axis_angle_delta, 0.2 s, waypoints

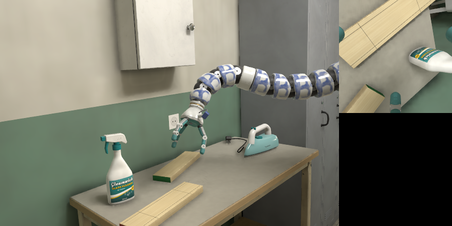R 714 485 208, -4 57 -82, 76 55 35, 133, tips 0 -75 146, 64 37 146, -64 37 146. Camera -58 1285 517, 71 -68 -16, -70 -72 -6

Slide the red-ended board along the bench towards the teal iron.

position: 0.0 0.0 -3.1; gripper: 13.4; index: 0.0 0.0 0.0; middle: 0.0 0.0 0.0
